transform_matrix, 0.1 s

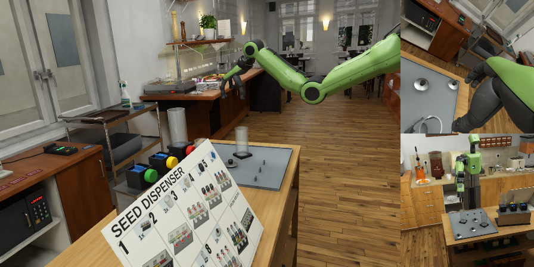R 689 -297 284, -2 -7 -100, 96 -27 0, 75, tips 15 2 125, 24 92 126, 6 92 125, -10 40 66. Base. Camera 328 892 519, 39 -87 -30, -92 -38 -8
matrix: 0.269 0.963 -0.016 0.689 0.960 -0.270 -0.069 -0.297 -0.070 0.003 -0.998 0.284; gripper: 0.075; thumb: 0.015 0.002 0.125; index: 0.024 0.092 0.126; middle: 0.006 0.092 0.125; ring: -0.010 0.040 0.066
base: 0.000 0.000 0.000

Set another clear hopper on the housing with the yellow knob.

matrix: 0.348 0.937 -0.008 0.669 0.937 -0.348 -0.025 -0.293 -0.026 0.001 -1.000 0.246; thumb: 0.015 0.003 0.125; middle: 0.006 0.092 0.126
